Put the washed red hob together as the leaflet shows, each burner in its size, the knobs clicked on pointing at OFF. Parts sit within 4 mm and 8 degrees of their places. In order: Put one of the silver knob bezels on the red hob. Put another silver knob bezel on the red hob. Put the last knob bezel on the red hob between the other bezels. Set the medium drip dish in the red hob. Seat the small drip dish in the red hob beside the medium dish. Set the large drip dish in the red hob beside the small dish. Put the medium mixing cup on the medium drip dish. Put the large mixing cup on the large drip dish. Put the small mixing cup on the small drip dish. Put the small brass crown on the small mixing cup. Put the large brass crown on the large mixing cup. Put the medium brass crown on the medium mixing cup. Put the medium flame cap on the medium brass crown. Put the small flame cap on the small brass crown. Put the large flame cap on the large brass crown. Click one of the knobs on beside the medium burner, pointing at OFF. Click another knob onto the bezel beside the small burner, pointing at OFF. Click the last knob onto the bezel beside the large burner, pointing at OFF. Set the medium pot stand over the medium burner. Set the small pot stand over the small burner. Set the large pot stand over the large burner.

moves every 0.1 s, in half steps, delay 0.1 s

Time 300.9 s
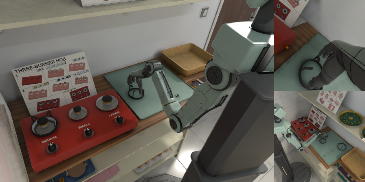C540 R514707507499600501437499578101t519496649i527616650m505617650r484617645e573686417

Ri501509498m500509499r499509498
Rt500499500m500508499r499508498
Ri500504499r499508498
Ri500504499m500505500r499508497
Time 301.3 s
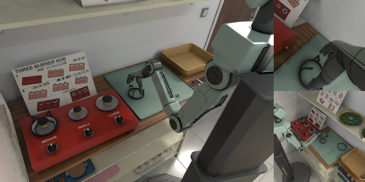C540 R514707507499600501437499578114t519494648i528626648m505628649r483629643e573686417

Rm500503500r499508497
Ri500503499m500503500r500507498
Ri500503499m500503500
Ri500503499r500503499
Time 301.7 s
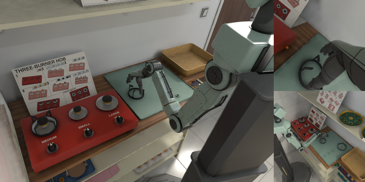C540 R514707507500600501437499578115t519494648i528630647m505633648r482638640e573686417

Rm500503500r500503499
Ri500502499
Rt500501500
R502502498500506500500t500499500r500502500
R508506496502518498500i500499500
R510510493502524496500r500502500
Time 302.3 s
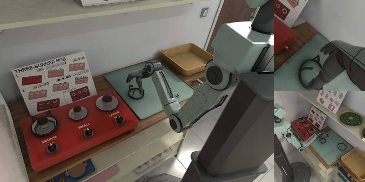C540 R514707507499600501438499579115t519494648i528634645m505636649r482642638e573686417

R510514491502526496500t499497499i500499501r500502499
R510520491502524496500t499497499i500498501r500503499
R508524494500522496500t499497499i500499501
R504526496500516496500i500502499
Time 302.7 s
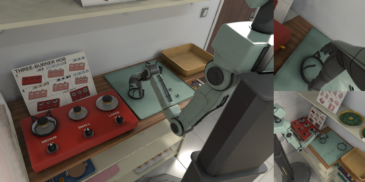C540 R517710505503600502455500589115t518491648i528633646m505636649r482645638e574687412

R502530498r499502499
R500530498t500499500i500503499
R500524500t500499500i500501500
R500514500t500498500i500501500r500501500
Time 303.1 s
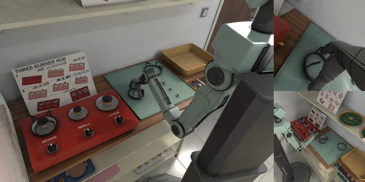C540 R517717505505600501461501592115t518489647i528635645m505636649r481648637e575688410

Rt500497499i500502499
hold
hold
Rt499495499i500501500m500498501
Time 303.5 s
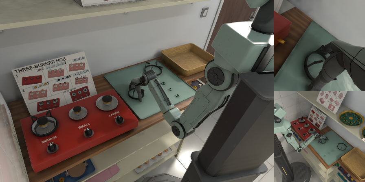C540 R517718505504600501461500592115t518486647i529636645m505636648r481649637e575688409

Rt500504501i499495502m500494501
Rt501500500m500497501
Rt501506502i500494503m500494502
Rt501504501i500494502m500494501
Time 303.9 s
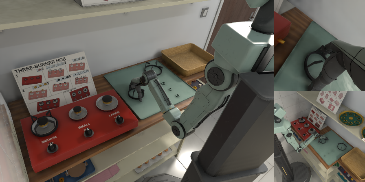C540 R517718505504600502461500592115t518487647i528632646m505633649r481649637e575688409

Rt500502500i500495502m500494501
Rt500499499
Ri500495501
Ri500496501
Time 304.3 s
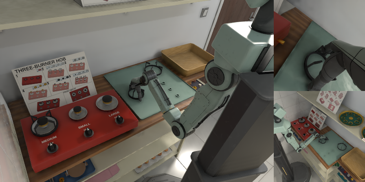C540 R517718505504600502461500592115t519489647i528628648m505630650r481649637e575688409

Rt500501501
Rt500502501
Ri500498501
hold
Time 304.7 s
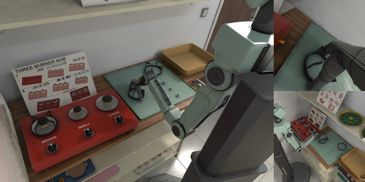C540 R517718505504600502461500592115t518489647i528624649m505629650r481649637e575688409

R502502500i500497501
R502498500
R502494500t501501500i500498500
R500488500m500497501
R498484500500500502500
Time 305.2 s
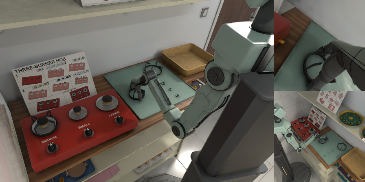C540 R517718505504600502461500592115t519491648i528622650m505627650r481649637e575688409

R498484500t500502500i500499500m500499500
R500484500
R500486500t500503501
R500490502t500504501
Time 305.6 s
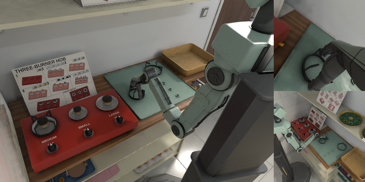C540 R517714505504600502461500592111t519493648i528621649m505626651r481649637e575688410

Rt501505501
R500498500
Rt500503500
Rt500503500
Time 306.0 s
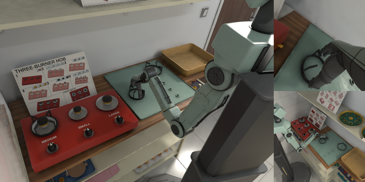C540 R517713505504600502461500592106t520498649i528621649m505626651r481649637e575687411

Rt499493499i499500500m500495499r502477509
Rt500489499i499503500m500498499r503479509
Rt500486497i500506498m500503498r502485505
Rt500491497i500506498m500506498
Rm500505499
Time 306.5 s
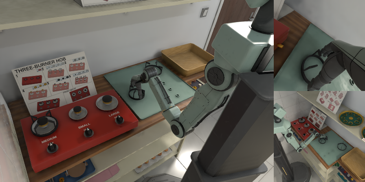C540 R517713505504600502461500592115t520489648i527624649m505624649r484629645e574687411

hold
Rt500499500
R500504500500502502500
R502506502500502504500
